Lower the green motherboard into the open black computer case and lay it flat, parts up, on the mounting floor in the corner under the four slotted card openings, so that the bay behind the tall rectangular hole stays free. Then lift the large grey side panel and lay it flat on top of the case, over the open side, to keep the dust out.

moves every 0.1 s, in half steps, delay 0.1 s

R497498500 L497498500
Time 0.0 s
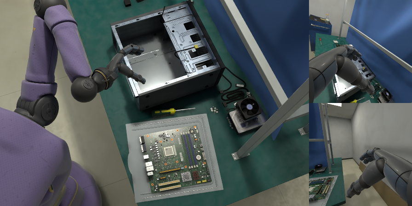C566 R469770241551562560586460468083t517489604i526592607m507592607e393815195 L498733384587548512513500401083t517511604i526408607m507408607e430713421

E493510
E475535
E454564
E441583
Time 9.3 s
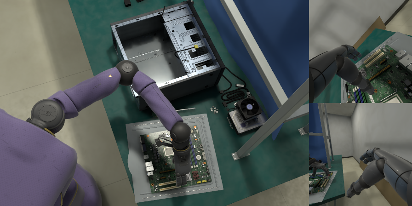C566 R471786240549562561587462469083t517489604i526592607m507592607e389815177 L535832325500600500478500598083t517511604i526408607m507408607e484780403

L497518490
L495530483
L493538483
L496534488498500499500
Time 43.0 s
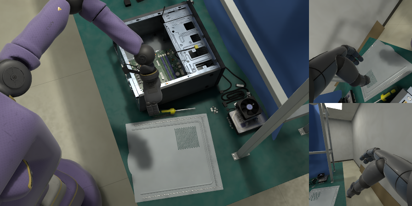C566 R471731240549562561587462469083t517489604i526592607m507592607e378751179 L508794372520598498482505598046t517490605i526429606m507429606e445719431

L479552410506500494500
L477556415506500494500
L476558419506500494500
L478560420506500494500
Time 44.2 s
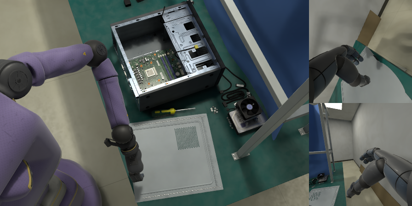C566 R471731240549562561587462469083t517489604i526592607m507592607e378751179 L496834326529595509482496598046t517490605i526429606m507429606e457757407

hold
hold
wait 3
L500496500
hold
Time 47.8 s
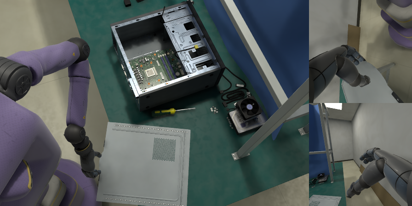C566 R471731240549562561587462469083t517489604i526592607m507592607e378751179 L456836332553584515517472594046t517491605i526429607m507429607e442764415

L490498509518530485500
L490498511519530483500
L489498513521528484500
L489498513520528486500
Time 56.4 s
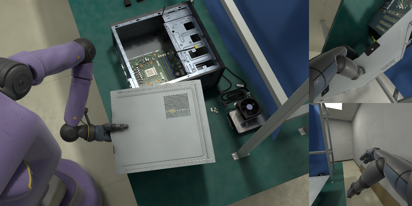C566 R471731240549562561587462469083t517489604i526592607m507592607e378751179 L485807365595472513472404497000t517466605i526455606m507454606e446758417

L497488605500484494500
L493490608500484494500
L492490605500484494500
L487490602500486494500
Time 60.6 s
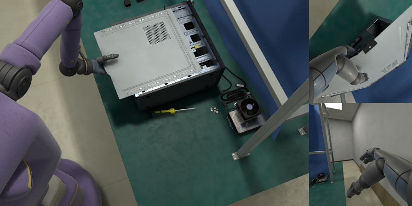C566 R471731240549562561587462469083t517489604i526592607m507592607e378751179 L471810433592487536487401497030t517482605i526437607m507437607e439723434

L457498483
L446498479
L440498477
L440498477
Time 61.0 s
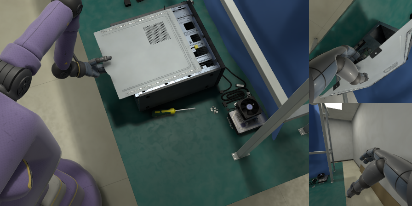C566 R471731240549562561587462469083t517489604i526592607m507592607e378751179 L462810429592487536487401497030t517482605i526437607m507437607e438727434

L451498483
L467498486
L481498493
hold
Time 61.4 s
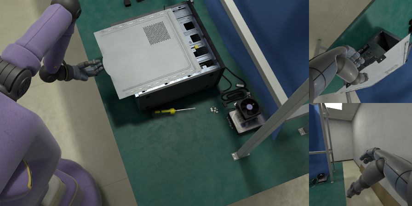C566 R471731240549562561587462469083t517489604i526592607m507592607e378751179 L453810426592487536487401497030t517482605i526437607m507437607e437730434

hold
hold
L497504497497500508500
L496512494495500515500
L494520494495500521500
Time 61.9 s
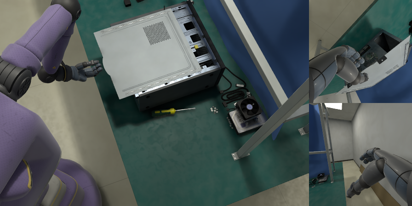C566 R471731240549562561587462469083t517489604i526592607m507592607e378751179 L452811425593491536491400498030t517482605i526437607m507437607e437729434

L494526494493500525500
L509520499495500521500
L525510507495500513500
L536504513
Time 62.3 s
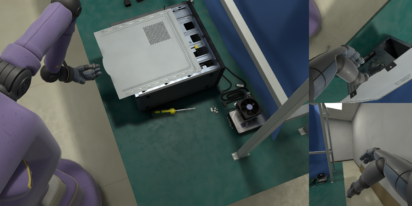C566 R471731240549562561587462469083t517489604i526592607m507592607e378751179 L453816425593507536507400502030t517482605i526437607m507437607e438725434

L541500515499498502500
L545496516t500501500
L546496514
L545496516
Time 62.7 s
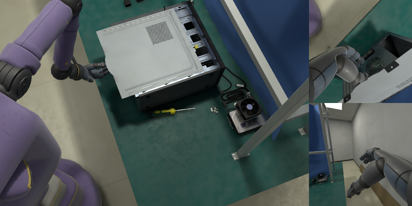C566 R471731240549562561587462469083t517489604i526592607m507592607e378751179 L463817428593509536509400503028t517480605i526437607m507437607e439722434

L543494515t500504501
L536496513
L524496509t500505501
L515496505t500506501
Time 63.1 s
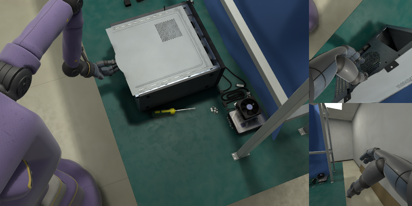C566 R471731240549562561587462469083t517489604i526592607m507592607e378751179 L471817430593509536508400503028t517480605i526437607m507437607e440720434

L511494504
L506496502
Lt500505500
Lt500505500
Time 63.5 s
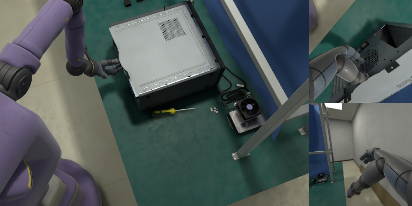C566 R471731240549562561587462469083t517489604i526592607m507592607e378751179 L474817431593509536509400503029t517482606i526437607m507437607e440719434

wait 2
L494500498
L491504497
L479504493t501505500
L471498487
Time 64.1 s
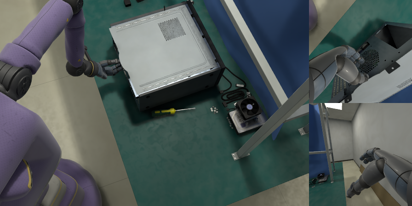C566 R471731240549562561587462469083t517489604i526592607m507592607e378751179 L472818431593509536508400503033t517486606i526437607m507437607e440721434

L472488488t500499500
L484480492t500496500
L500484500
L513492507
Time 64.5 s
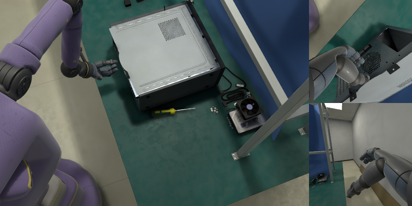C566 R471731240549562561587462469083t517489604i526592607m507592607e378751179 L469816429593509536509400503032t517485606i526437607m507437607e440719434

L518496509
L519498507
L513498505
L511496504
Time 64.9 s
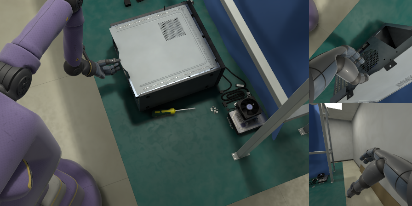C566 R471731240549562561587462469083t517489604i526592607m507592607e378751179 L472816430593509536508400503031t517483606i526437607m507437607e440718434

hold
Lt500499500
hold
hold
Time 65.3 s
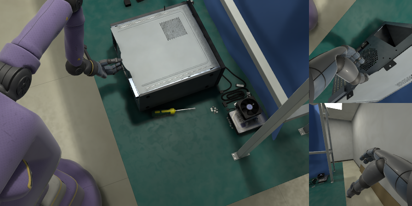C566 R471731240549562561587462469083t517489604i526592607m507592607e378751179 L473815431593509536508400503031t517483606i526437607m507437607e440718434

L489500494t500504500i500495500m500495500
L476500485t500516500i500485500m500485500
L460502464
L454504445t500510500
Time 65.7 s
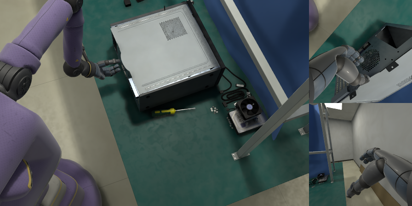C566 R471731240549562561587462469083t517489604i526592607m507592607e378751179 L469816427593509536508400503053t517494606i526425607m507425607e440720434

L456506431
L462508423
L472506435
L479504452
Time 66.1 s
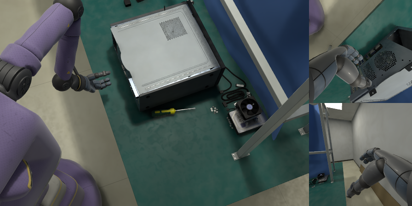C566 R471731240549562561587462469083t517489604i526592607m507592607e378751179 L461818411593509536509400503060t517498606i526422607m507422607e439730433

L489500477
L494498492
hold
hold
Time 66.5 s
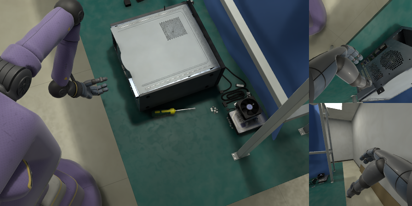C566 R471731240549562561587462469083t517489604i526592607m507592607e378751179 L460818409593509536509400503060t517498606i526422607m507422607e439733433

hold
hold
hold
hold
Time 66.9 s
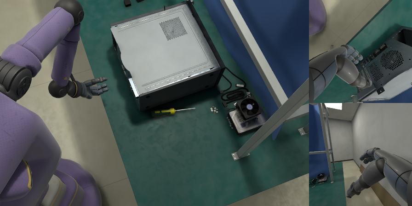C566 R471731240549562561587462469083t517489604i526592607m507592607e378751179 L460818409593509536509400503060t517498606i526422607m507422607e439733433

hold
hold
hold
hold
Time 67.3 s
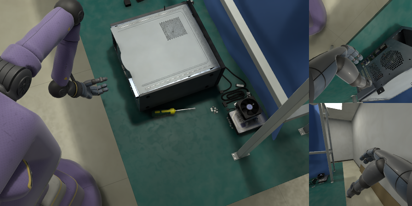C566 R471731240549562561587462469083t517489604i526592607m507592607e378751179 L460818409593509536509400503060t517498606i526422607m507422607e439733433

done
